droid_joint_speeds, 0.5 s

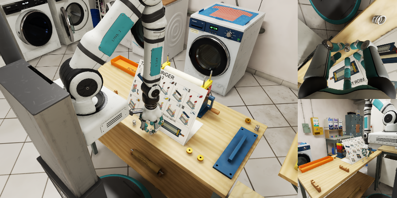R joints 17 40 143 1 -3 -15, 319 -81 52, 0 0 -100, 100 -7 0, 36, tips 0 -26 146, 25 -8 146, 15 21 147, -15 21 146, -25 -8 147. Torso joints 817. Base. Camera -219 -546 879, 56 50 -67, 66 -75 -1

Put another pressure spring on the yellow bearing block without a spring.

[0.01, 0.23, -0.09, -0.08, -0.15, 0.05, 0.77, 0.000, 0.000, 0.000, 0.000, 0.000, 0.000, 0.000, 0.000, 0.000, 0.000, 0.000, 0.000, 0.000, 0.000, 0.000, 0.000, 0.000, 0.000, 0.000]
